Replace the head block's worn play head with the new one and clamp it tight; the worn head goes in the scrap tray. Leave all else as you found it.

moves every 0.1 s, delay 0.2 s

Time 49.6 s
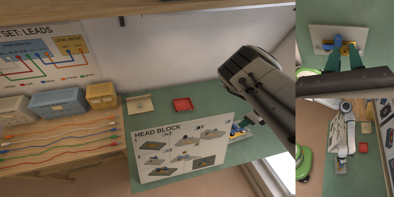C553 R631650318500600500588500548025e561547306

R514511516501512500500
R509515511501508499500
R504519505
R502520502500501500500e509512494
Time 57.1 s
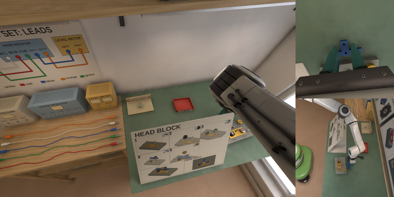C553 R619660338500600502596500528030e559558303

R520486469527500509500e530484501
R523492468531500509500e548491496
R524495468531500509500
R521498470528500509500
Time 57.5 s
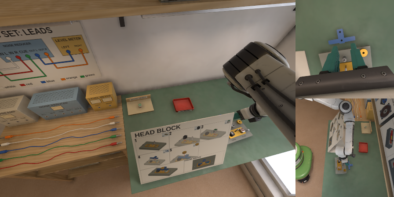C553 R625650328490594534596500528030e564545307

R517504475523500507500
R512513483516500505500
R506519491509500503500
R502520496
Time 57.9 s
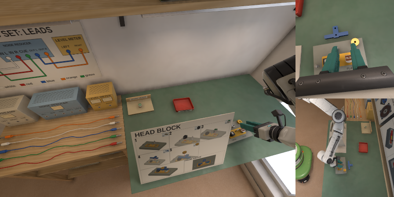C553 R634651317481573565596500528030e588547300

R500518499
R500514499e496516496
R500508499e496515497
R500504500
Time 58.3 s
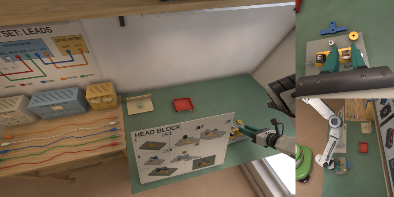C553 R634658315480570569596500528030e594556295

hold
hold
R500499500500500500482
hold
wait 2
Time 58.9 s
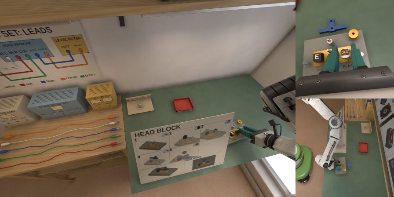C553 R635660315480570569596500528030e592559295

hold
hold
hold
R500493500
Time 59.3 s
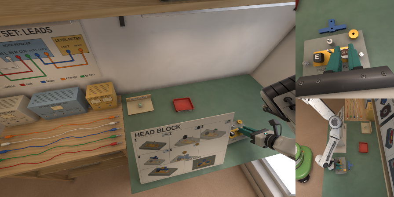C553 R635660315480570569596500528019e592559295

R500484500501500500490
R494475504500498500500
R487470510499496500500
R476477521499494499500
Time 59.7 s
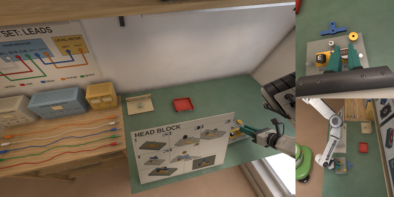C553 R635657315480569569596500528019e592557296

R466489530499491499500e471486514
R459497535498489500500
R459499536498489500500
R458499535499490500500
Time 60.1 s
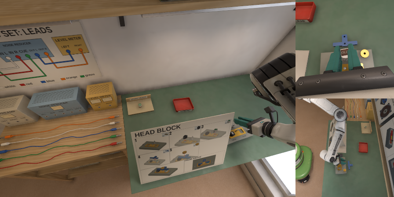C553 R625648323475571566593499536019e582549302

R458499535500490499500
R458499535500489500500e474495505
R458499535500489500500
R457499532500489500500
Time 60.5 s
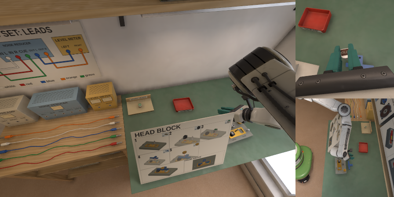C553 R605648341464572559585500552019e568548305

R454499528500489500500
R453499524500490501500
R452499520501490501500e471504498
R454499515501491501500e471506497
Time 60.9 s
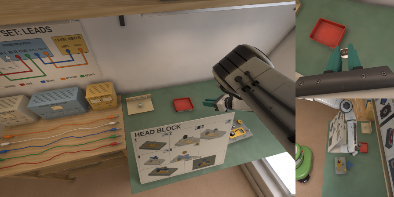C553 R586647354455572552576500565019e558547307

R458499511502492501500
R464502508502493501500
R469506506501494501500
R478511504500496501500
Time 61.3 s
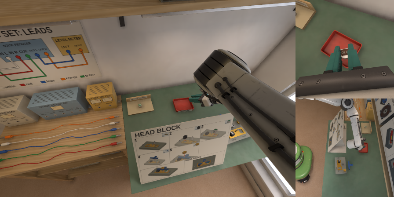C553 R567648360447570548567500575019e546549306

R488515502500498501500
R495514501
R498511500
R500506500
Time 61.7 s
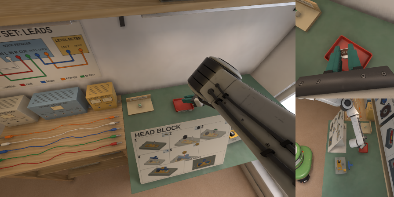C553 R559652362444570545563500578019e543553304

hold
hold
hold
R501507500
R501514500
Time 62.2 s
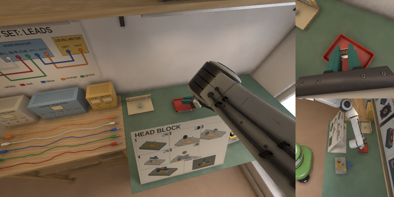C553 R559656362444569545563500578019e544555304

R501517500
R501514500
R500511500
R500508500
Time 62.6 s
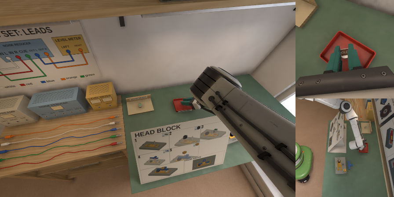C553 R559660362444569545563500578019e546559302

hold
hold
R500500500500499499515
hold
